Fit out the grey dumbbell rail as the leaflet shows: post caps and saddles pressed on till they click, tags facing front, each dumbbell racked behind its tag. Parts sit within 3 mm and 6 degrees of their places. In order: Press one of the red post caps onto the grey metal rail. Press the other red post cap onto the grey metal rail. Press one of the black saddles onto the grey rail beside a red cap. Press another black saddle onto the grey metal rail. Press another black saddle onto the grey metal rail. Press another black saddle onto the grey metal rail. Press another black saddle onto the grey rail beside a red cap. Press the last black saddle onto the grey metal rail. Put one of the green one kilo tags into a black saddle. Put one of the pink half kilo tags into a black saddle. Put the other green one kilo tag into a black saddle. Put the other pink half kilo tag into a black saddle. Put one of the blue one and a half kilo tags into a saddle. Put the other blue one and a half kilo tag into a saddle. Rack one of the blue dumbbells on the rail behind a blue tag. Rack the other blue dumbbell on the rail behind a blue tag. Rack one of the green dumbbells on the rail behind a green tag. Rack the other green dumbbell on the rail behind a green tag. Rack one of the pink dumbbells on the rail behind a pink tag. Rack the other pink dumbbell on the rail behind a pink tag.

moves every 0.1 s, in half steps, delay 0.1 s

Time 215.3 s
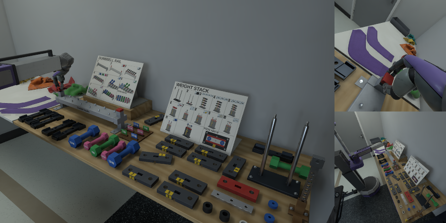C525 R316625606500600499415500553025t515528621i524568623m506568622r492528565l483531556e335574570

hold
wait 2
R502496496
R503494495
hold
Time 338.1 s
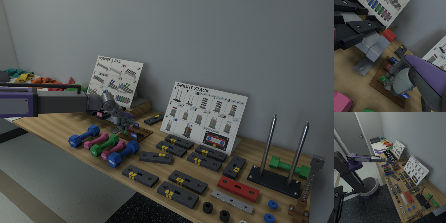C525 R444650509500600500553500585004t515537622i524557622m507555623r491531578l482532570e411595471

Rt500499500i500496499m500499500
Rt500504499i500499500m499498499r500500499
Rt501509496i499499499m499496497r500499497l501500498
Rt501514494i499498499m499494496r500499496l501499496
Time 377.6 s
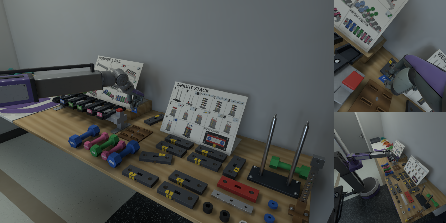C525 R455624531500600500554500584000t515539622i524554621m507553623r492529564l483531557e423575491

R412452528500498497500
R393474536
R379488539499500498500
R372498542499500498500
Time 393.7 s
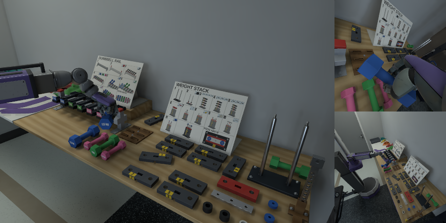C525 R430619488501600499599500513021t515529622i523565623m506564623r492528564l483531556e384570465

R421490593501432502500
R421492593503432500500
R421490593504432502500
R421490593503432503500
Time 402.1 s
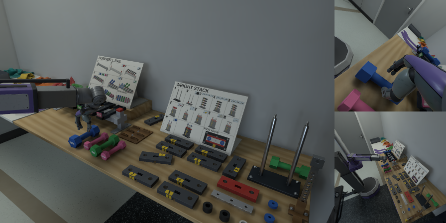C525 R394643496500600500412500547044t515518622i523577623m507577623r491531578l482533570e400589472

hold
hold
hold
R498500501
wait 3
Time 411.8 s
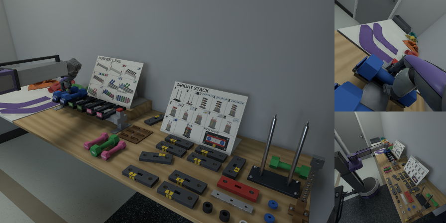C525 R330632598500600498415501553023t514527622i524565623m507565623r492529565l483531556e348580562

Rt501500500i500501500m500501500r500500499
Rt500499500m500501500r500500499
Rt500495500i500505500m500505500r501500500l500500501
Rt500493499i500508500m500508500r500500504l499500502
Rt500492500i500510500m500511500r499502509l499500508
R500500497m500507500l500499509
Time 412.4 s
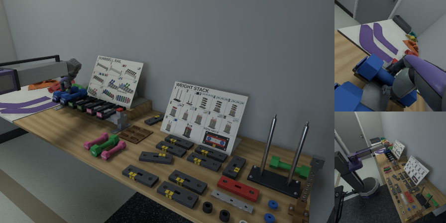C525 R330632598501600498415501553033t515523622i524570623m507570623r493528566l483531557e348580563

Rt500498500r499502508l500501510
Rr500501503l500502507
Rr500501503
hold
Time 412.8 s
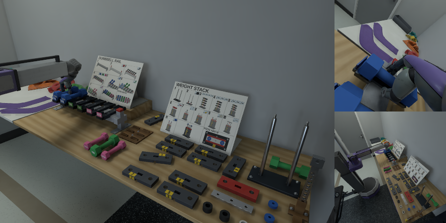C525 R330632598501600498415501553044t515518622i524577623m507577623r491531576l483531567e348580563

Rl500500502
R502492499t500501500i500499500m500499500l500500502
R502484499
R503466495500502500500
R508448488500508500500
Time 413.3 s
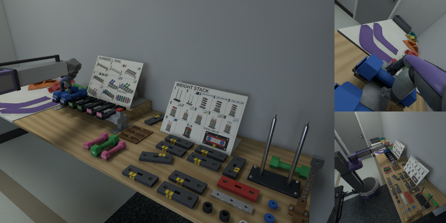C525 R330631598501600498415501553043t515519622i524577623m507577623r491532578l482532570e348579563

R518436475501516502500
R530438460501526502500
R543450445500540500500
R556468429500552500500
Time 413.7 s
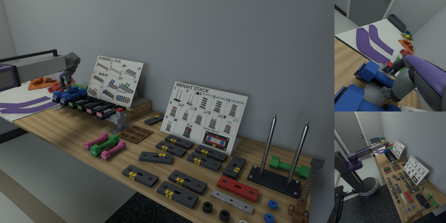C525 R334620593500600499422501562042t515519622i524576623m507576623r491532578l482532570e350570556

R565484419502558499500
R570494412502564499500
R570496409500566500500
R570498409500566500500
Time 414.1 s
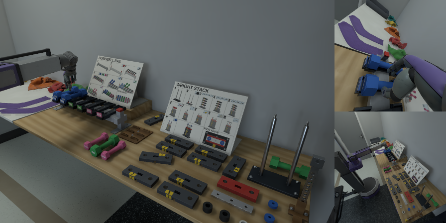C525 R346616578499600499452500588042t515519622i524576623m507576623r491532578l482532570e353566533

R570498409500566500500
R572500408499566498500
R573498409499566498500
R572498411500566497500
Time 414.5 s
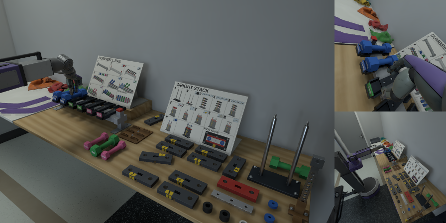C525 R360616560498600500497500600042t515519622i524576623m507576623r491532578l482532570e354567510

R572498411500566497500
R570500409499566498500
R572500411499566498500
R573500409497568497500
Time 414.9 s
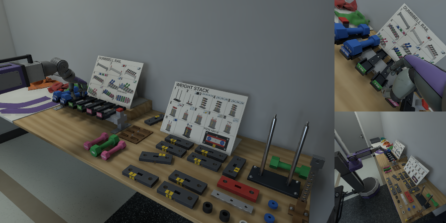C525 R375616542498600501542500591042t515519622i524576623m507576623r491532578l482532570e354567493

R572500411497566497500
R572504411497566500500
R572512411497568500500
R573522409496568498500
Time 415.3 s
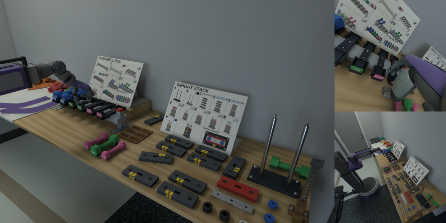C525 R389616524499600502578500562042t515519622i524576623m507576623r491532578l482532570e356567482

R572534411497566497500
R572546411499566498500
R573556412497568500500
R573566412497568500500
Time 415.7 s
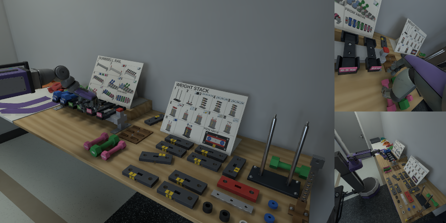C525 R404623506499600502598500520042t515519622i524576623m507576623r491532578l482532570e361572476

R573568412496566498500
R569566413496564498500
R563558423497558500500
R553548436497548500500
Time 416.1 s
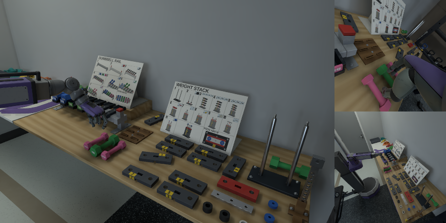C525 R418636488500600501597501474042t515519622i524576623m507576623r491532578l482532570e372583473

R540536452497538500500
R526522469497524500500
R512512483497514500500
hold
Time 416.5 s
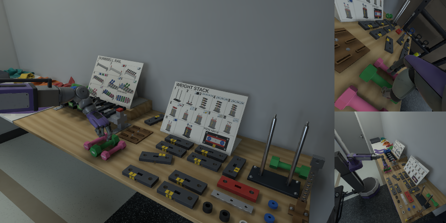C525 R426644478500600501586501449042t515519622i524576623m507576623r491532578l482532570e382589472

R502500499
hold
hold
R499500498
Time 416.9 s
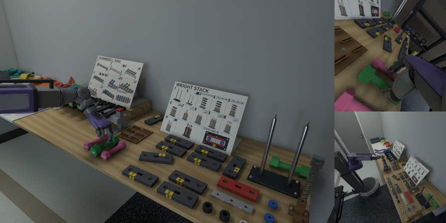C525 R427644477500600500585500447042t515519622i524576623m507576623r491532578l482532570e383590472

hold
hold
R498500501
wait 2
R500500497
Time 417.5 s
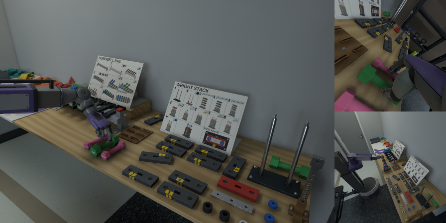C525 R427645477500600500585500447042t515519622i524576623m507576623r491532578l482532570e382590473

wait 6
R500498500
hold
R500498500
hold
hold
R497504500
R494512499
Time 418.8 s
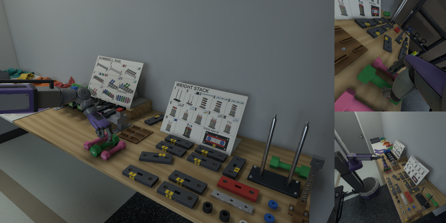C525 R427645477500600500585500447042t515519622i524576623m507576623r491532578l482532570e382590472

R496522501
R499530498
R500534500
R500532500
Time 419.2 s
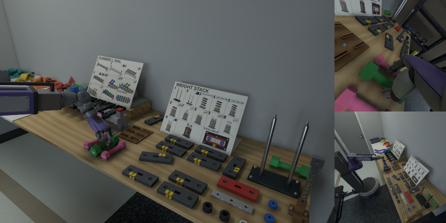C525 R426650477500600500585500447042t515519622i524576623m507576623r491532578l482532570e382594473

R499526498
R499518498
hold
R500502500
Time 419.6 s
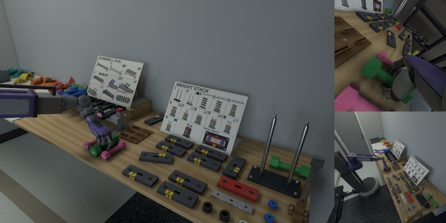C525 R426655477500600500584500447042t515519622i524576623m507576623r491532578l482532570e382598473

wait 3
Rt500503500i500494500m500496500
Rt500507500i500491500m500493500
Rt500510500i500488500m500490500
Rt500511500i500491500m500489500
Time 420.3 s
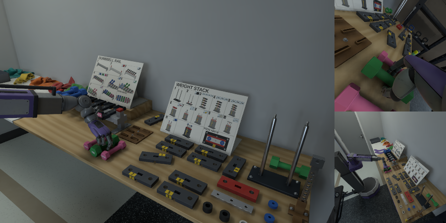C525 R426655477500600500585500447036t515521622i524572623m507573623r491532578l482532570e382599473

Rt500511500i500493499m500489500
Rt501500500i500498500m500495500
Rt501504498i499496499m500498498
Rt502512495i499492498m499494496r500499496l501500498
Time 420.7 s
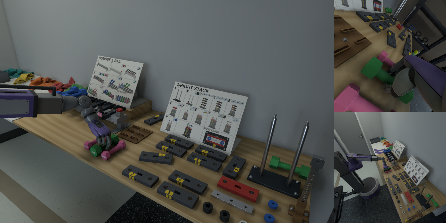C525 R426655477500600500585500447021t515528623i524565623m507564624r491532578l482532570e382599473

Rt502521492i498488497m499491495l501499496
Rt502521492i498488497m499490496r500499496l502499496
Rr500499496l502499496
Rr500499496l502500496
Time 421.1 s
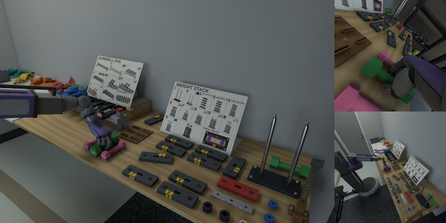C525 R426655477500600500585500447019t515529622i524563623m506564622r492531575l483531567e382599473

Rr500499496l501499496
Rr500499496l501499496
Rr500499496l500499496
R499496498
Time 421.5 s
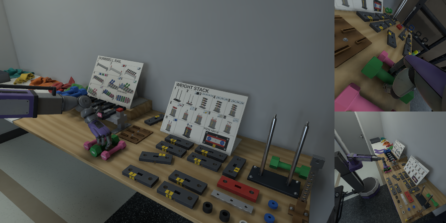C525 R426655477500600500585500447019t515530622i523563623m506564622r492530571l484530562e382599473

R499488498r500499496l500501498
R499476498r500499496
R500454500
R498434501r500500496l500501499
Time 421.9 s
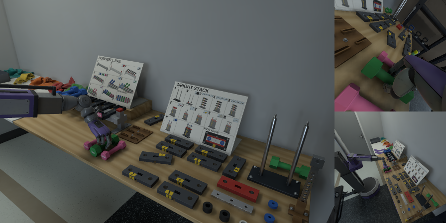C525 R426654477500600500585500447019t515529622i524564623m506564623r492528567l483530558e382598473

R492410509
R485398523
R473396543
R461404563
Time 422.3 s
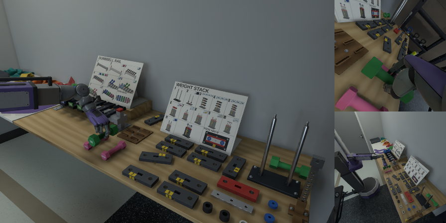C525 R425639479500600500584500446019t515529622i523564623m506564623r492528565l483531556e381585474

R447416584
R437432597
R432452607
R430470611
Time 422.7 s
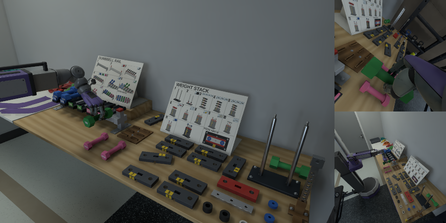C525 R415623495501600500584499446019t515529622i523563623m506564623r492528565l483531556e373572488

R432488612501498502500
R432494612
R429496612
R430494611
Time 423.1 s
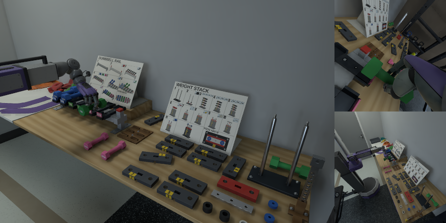C525 R401620518500600500585499447019t515529622i523563623m506564623r492528565l483531556e362570508

R432494610
R432494610
R430494611
R432492610
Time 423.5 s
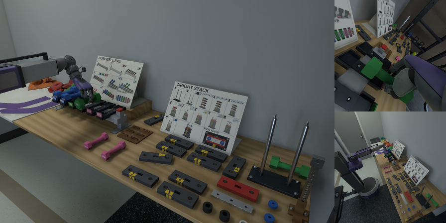C525 R387620541500600500585499447019t515529622i523563623m506564623r492528565l483531556e352570529

R434494606
R438500602
R447510587
R458516568
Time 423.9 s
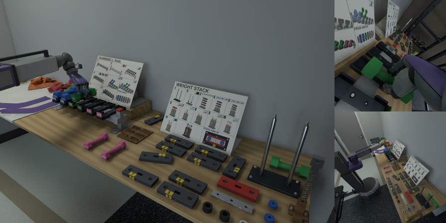C525 R374621563500600500585499447019t515529622i523563623m506564623r492528565l483531556e341570550

R473514543t501520492r500501498
R483506524501498502500
R495498509
R498494501
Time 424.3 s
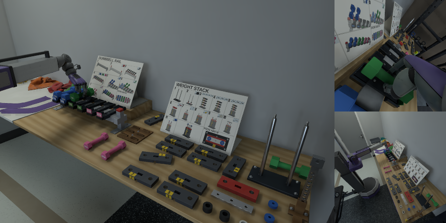C525 R367625574500600500585500447019t514529622i523563623m506564623r492529564l483531556e336574561

hold
hold
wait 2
R503490495
hold
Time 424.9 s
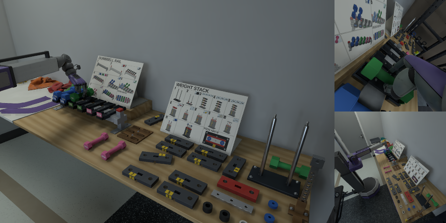C525 R367625575500600500585500448019t514529622i523563623m506564623r492529564l483531556e335574561

hold
hold
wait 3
R502504499498506501500
R502518499497510503500
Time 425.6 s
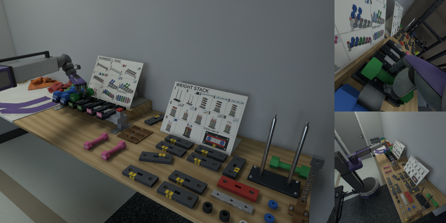C525 R367625574500600500585500448019t514529622i523563623m506564623r492529564l483531556e336574561

R502524499497508503500
R502520496
R502514496
R500508497
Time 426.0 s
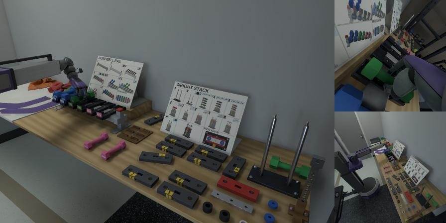C525 R367631574499600498583500444019t514529622i523563623m506564623r492529564l483531556e337579563

R500500497t503520493m500490496
R500496497
R500496497
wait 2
R502502499t501510497i499494499m499495498r500500499
R502504499t500499500i499500500m499500500r500500499l499500500
